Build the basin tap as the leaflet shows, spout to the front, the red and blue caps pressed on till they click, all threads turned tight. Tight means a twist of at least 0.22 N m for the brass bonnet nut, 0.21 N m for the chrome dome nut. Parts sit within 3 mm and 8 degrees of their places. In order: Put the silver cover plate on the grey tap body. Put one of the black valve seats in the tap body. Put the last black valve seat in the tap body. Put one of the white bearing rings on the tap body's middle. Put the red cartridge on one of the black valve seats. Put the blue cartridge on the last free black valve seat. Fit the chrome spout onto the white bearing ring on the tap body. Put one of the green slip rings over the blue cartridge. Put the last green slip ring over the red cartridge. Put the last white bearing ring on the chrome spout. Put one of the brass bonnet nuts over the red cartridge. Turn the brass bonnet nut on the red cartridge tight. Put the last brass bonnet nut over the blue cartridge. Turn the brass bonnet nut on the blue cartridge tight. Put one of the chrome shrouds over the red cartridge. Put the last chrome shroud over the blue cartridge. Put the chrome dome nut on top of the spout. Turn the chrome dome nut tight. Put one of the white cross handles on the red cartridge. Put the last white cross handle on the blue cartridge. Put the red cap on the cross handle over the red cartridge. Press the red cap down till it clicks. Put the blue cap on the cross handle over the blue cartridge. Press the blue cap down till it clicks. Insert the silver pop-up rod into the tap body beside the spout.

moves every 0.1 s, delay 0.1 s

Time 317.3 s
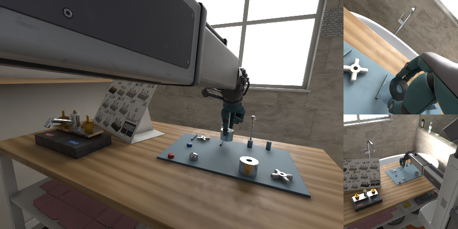C513 R556546410499600500549500587041t515517622i524573623m506574623r492528568l484531559e532493363

R468459501500502500500t501513497i499494499r500500496l500500498
R467459501500503500500t501515497i499493499m500492498
R468459502500503501500t501517497i499492499m500491498
R469459502500503501500t502518496m500491497r500501498
R469458502
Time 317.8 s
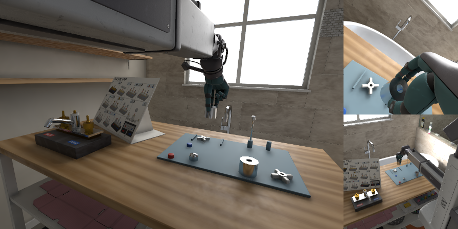C513 R538523411499600500553500585041t515517622i524573623m506574623r492528565l483531556e515474363

R468459502500502500500
R468459501500503500500
R468459501500503500500
R467460502500502501500
R466463502500502501500
